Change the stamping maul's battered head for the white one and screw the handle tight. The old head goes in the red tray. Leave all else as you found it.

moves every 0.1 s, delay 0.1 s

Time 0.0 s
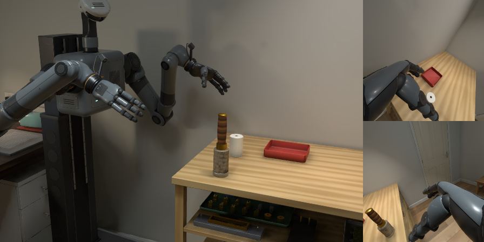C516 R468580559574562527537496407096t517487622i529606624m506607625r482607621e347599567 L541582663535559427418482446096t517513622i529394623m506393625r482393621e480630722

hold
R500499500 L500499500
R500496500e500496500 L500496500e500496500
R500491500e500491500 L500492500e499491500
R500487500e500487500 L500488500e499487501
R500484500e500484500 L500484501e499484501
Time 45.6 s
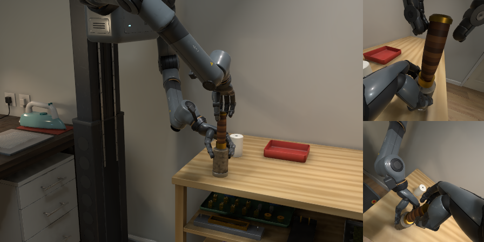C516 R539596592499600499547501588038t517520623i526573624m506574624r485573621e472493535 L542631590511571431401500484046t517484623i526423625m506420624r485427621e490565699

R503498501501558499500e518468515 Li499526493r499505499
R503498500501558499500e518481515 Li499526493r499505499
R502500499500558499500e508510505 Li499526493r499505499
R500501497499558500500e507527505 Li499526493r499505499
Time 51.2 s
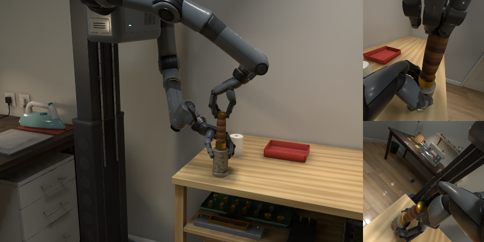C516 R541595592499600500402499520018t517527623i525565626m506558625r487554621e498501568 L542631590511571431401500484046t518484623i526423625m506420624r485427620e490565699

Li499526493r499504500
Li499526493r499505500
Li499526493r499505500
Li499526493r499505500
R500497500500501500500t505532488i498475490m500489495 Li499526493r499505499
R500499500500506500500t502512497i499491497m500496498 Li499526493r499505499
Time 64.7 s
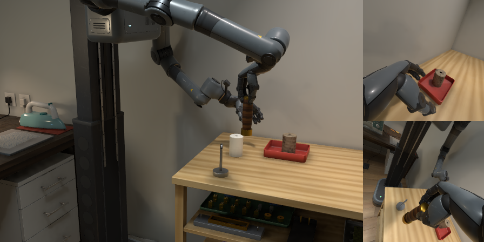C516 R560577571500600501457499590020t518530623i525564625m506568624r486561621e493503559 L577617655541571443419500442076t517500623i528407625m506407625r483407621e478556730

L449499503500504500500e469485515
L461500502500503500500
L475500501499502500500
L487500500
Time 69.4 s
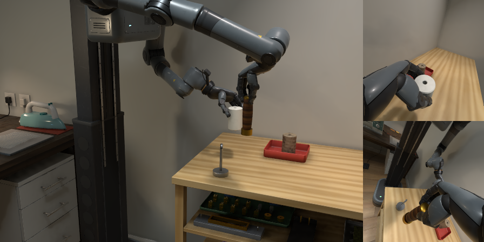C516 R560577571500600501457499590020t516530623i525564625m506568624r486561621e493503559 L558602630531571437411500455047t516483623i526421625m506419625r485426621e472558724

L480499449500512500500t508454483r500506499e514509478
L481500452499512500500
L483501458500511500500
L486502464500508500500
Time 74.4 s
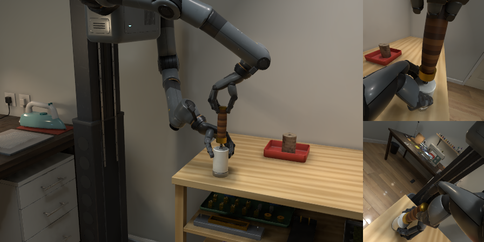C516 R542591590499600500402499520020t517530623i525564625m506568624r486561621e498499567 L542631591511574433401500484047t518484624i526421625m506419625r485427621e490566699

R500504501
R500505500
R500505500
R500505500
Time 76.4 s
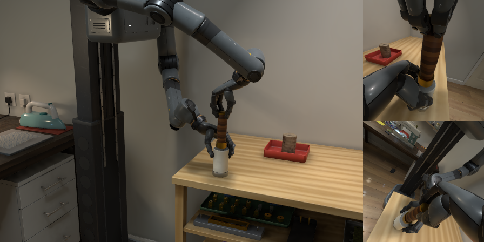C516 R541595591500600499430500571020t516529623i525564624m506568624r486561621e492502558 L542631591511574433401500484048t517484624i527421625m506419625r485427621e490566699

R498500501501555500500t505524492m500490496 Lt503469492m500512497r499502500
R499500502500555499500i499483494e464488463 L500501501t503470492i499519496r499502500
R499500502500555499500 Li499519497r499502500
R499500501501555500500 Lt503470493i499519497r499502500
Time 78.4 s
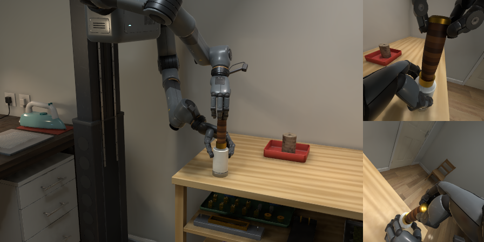C516 R542595590501600501479501402021t517528623i525563624m506567624r486561621e492502557 L542631591511574433401501484048t517485623i526421625m506419625r485427621e490565699

R500499498499517501500e485544502
hold
hold
hold
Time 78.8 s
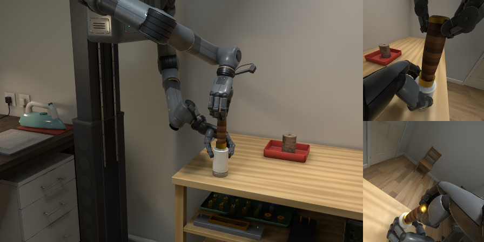C516 R542595590499600501459500409021t516528623i525563624m506567624r486561621e488517559 L542631591511574433401501484048t517485623i526421625m506419625r485427621e490566699

R501500501499494500500t504519494i499488495m500493497
R501501502499486500500t501507498i500495498m500497499
R500501501500473500500t499500500i500501500m500501500 Lt503470493i499518497r499501500
R500501501500460500500t499499500i500501500m500502500r500502500
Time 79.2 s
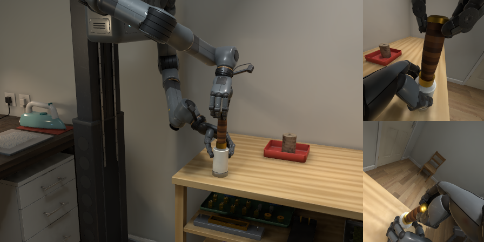C516 R542595591499600500473500404022t517527623i525564624m506567624r486561621e488516558 L542631591511574433401501484048t518485624i526421625m506419625r485427621e490566699

R499501501500451500500t500499500i500502500m500502500r500503500e492476477
R497501501500446500500t500499500i500503500m500503500r500503500
R496501501500444500500t499495499i501506500m500505500r499506500e485469472
R496501501500443500500t499495500i501506501m500504501r499509500e482469473
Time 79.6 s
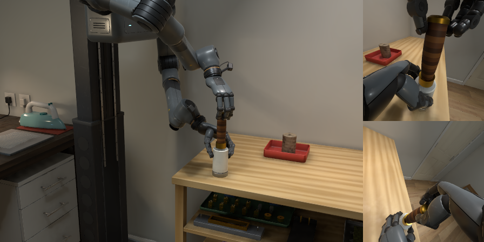C516 R542595591500600500545500411028t517524623i525566624m506570624r486564621e484508549 L542631591511574433401501484048t518485624i526421625m506419625r485427621e490565699

R497501501501443501500m500501501e479469474
R497501500501443501500i500503500
R498500500501443500500t500501500m500499500r500502500e477476480
R498500500501443500500
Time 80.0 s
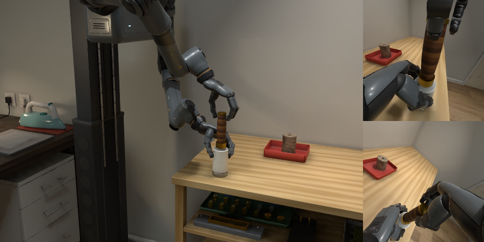C516 R541596591500600499597500475036t516519623i526572625m506572625r485572621e476495538 L542631591511574433401501484048t518485624i526421625m506419625r485427621e490566699

R498500500501443501500
R499500500501443501500
R500500499501443500500
R500500499501443501500e514500509
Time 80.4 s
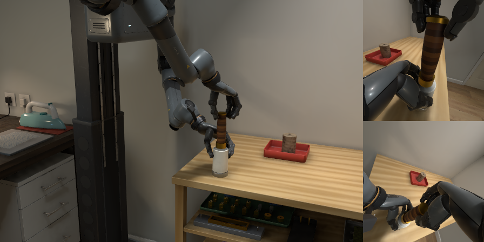C516 R541596591500600499582500557035t516521623i526573624m506572625r485573621e471488534 L542631591511574433401501484048t518485623i526421625m506419625r485427621e490565699

R500500500501443501500
R500500500500443501500
R500500500500443501500
R501500501500444502500
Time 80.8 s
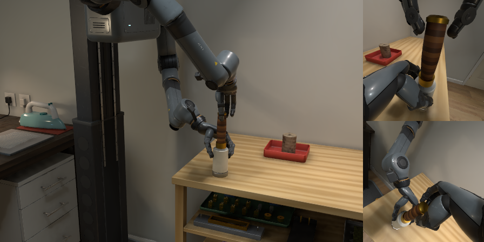C516 R542596591501600500510500600035t516521623i526573624m506572625r485573621e479490540 L542631591511574433401501484048t518485623i526421625m506419625r485427621e490565699

R501500502500444502500
R501499502500443501500
R500499502500443501500e524518542
R500499502499445501500e517519537
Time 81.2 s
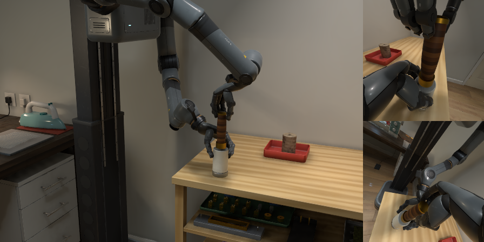C516 R542596591501600501432500573035t516521623i526573624m506572625r485573621e492496557 L542631591511574433401501484048t518485624i526421625m506419625r485427621e490565699

R500500501499455501500
R500500500499468501500
R500499500499483501500
hold
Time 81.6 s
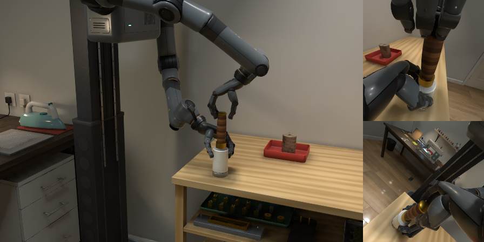C516 R542596592500600501402500522035t516521623i526573624m506572625r485573621e498501569 L542631591511574433401501484048t518485624i526421625m506419625r485427621e490565699

R499500500
hold
Rt500502500i500498500m500497500r500498500 Lt502470493i499518497r499501500
R499500500t500505500i500496500m500495500r500496500
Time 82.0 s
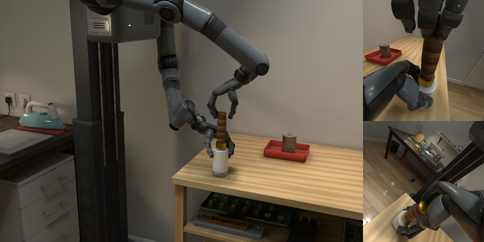C516 R542596592500600500402500521035t516521623i526573624m506572625r485573621e498501570 L542631591511574433401501484048t518485624i526421625m506419625r485427621e490565699

R498500499500502500500m500495500r500496500
R498500499t500504500i500496500m500495500r500496500
R499500499500503500500t500503500i500496500m500495500r500496500
R500500500500504500500t500498500i500496500m500495500r500496500
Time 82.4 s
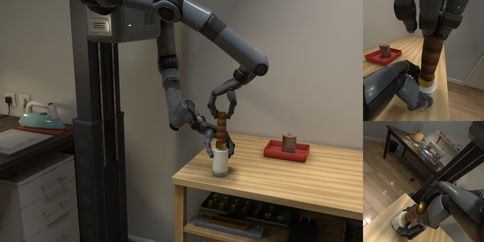C516 R541596592500600500403500523026t516525623i525568624m506566625r486568621e498501569 L542631591511574433401501484048t517485623i526421625m506419625r485427621e490565699

R500500500500508500500t501500500i500501500m500499500r500495500
R500500499500517500500t502511498i500496499m500498499r500495500
R501500499500528500500t503522494i499491497m500495497
R500501499500539500500t503528490i499485495m500492496
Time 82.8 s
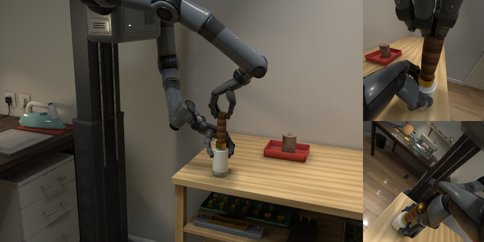C516 R541596592500600500409500542024t516526623i525567624m506565625r486562621e497501566 L542631591511574433401501484048t517485623i526421625m506419625r485427621e490565699

R499501499500548500500t503526491m500491496
R499500499501552499500t503526491i499484495m500490496r500499500
R499500499501553499500
R499500499500553500500 Li500518497r499501500
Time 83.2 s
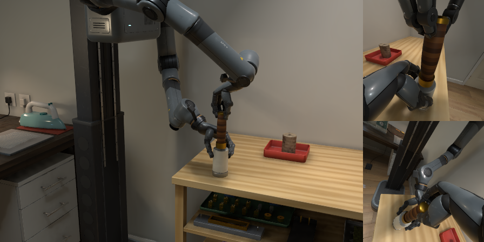C516 R541596591500600500460500592021t515528623i525566624m506565624r486561621e488500551 L542631591511574433401501484048t517485623i526421625m506419625r485427621e490565699

R499500499500553500500t505526491i499485496 Li500518497r499501500
R499500499501553499500 Li500518497r499502500
R498501499501553499500 Li500518497r499501500
R498501499500553500500 Li500518497r499501500
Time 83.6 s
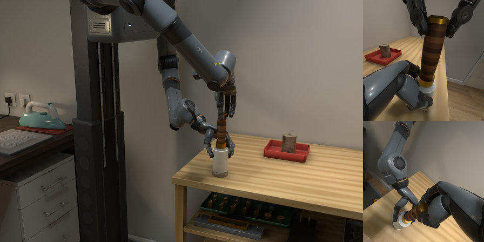C516 R541596591500600500538500592021t515529623i525567624m506566624r486560621e474495537 L542631591511574433401501484048t517485623i526421625m506419625r485427621e490565699

R499501500500553500500 Li500518497r499501500
R500501500500553500500 Li500518497r499502500
R500500500500552500500e519476516 Li500518497r499502500
R500500499499552499500e512497509 Li500518497r499502500
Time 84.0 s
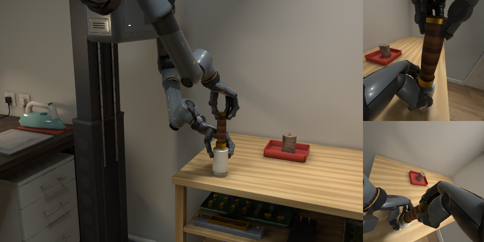C516 R541596591499600502593500537021t516529623i525567625m506566624r486560621e474484536 L542631591511574433401501484048t517484623i526421625m506419625r485427621e490565699

R499501498498553500500e504522501 Li500518497r499501500
R498501498498553501500 Li500518497r499501500
R497501498499553501500 Li500518497r499501500
R499501499499552500500e520526520 Li500518497r499502500
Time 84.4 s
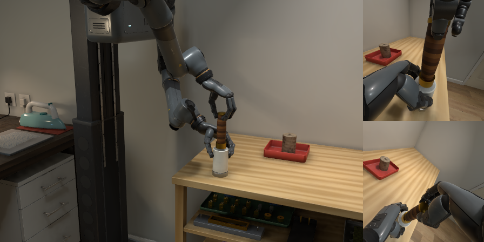C516 R540595590500600502591501459021t516529623i525567625m506566624r486560621e478489539 L542631591511574433401501484048t517485623i526421625m506419625r485427621e490566699

R500501499498553501500 Li500517497r499502500
R500501500499553501500e519527525 Li500518497r499502500
R499501500499552501500 Li500518497r499501500
R500501499499552501500e512527524 Li500517497r499501500
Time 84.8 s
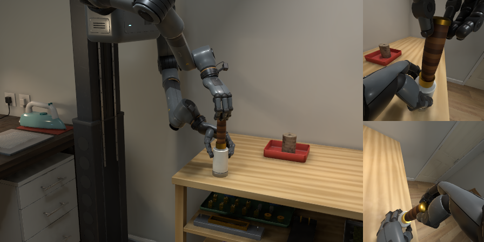C516 R540596591500600501533501406021t516528623i525567625m506565624r486560621e485501548 L542631591511574433401501484048t517485623i526421625m506419625r485427621e490565699

R500501499499550501500 Li500517497r499501500
R500501500499541500500 Li500517497r499501500
R501500500500529500500e492537511 Li500517497r499501500
R500500499500515500500e488534505 Li500517497r499501500
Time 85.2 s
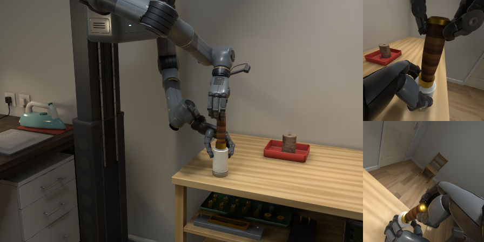C516 R540596591500600500467500406021t516528623i525567625m506565624r486560621e489512557 L542631591511574433401501484048t517485623i526421625m506419625r485427621e490565699

R499500497500505500500 Li500517497r499501500
Li500517497r499501500
Lt503470493i500517497r499501500
R501501500500498500500t504520494i499488497m500492498 Li500517497r499501500
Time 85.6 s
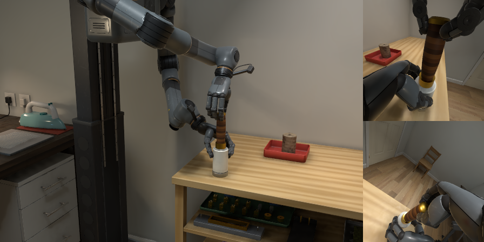C516 R540596590500600501458500409021t516528623i525566625m506565624r486560621e486521558 L541631591511574433401501484048t517485623i526421625m506419625r485427621e490566699

R501501500500493500500t501507498i500496499m500497499 Li500517497r498501500
R501500500499486500500t500499500i500501500m500501500r500501500 Li500517497r498501500
R500501499499473500500t499499500i500501500m500502500r500502500 Li500517497r498501500
R500501499500459500500t499499500i500502500m500503500r500503500 Li500517497r498501500
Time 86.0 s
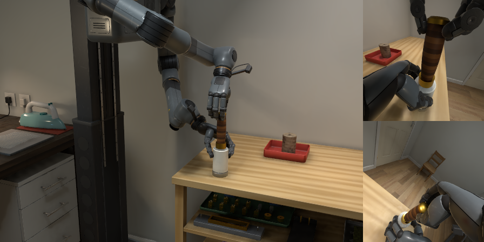C516 R540596591499600500472500404024t517526623i525567625m506566625r486561621e486520558 L542631591511574433401501484048t517485623i526421625m506419625r485427621e490566699

R499500499501450500500t499499500i500503500m500503500r500503500e492474474 Li500517497r498501500
R499500499500445500500t500496500i501506500m500506500r499507500 Lt503470493i500517497r498501500
R499500500500442500500t500496500i500504500r499510500e485467471 Li500517497r498501500
R499500500501442500500t501497500m500503500 Li500517497r498501500
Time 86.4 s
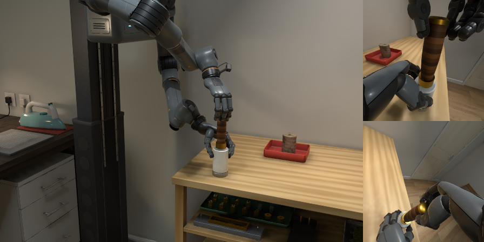C516 R540596590499600500544500410033t516522624i526572625m506571625r486566621e482510548 L542631591511574433401501484048t517485623i526421625m506419625r485427621e490566699

R499499501501442500500t501499500e478467473 Li500517497r498501500
R499499501501442500500 Li500517497r498501500
R499499502501442500500t500501500e478474481 Li500517497r498501500
R498499502501442500500 Li500517497r498501500
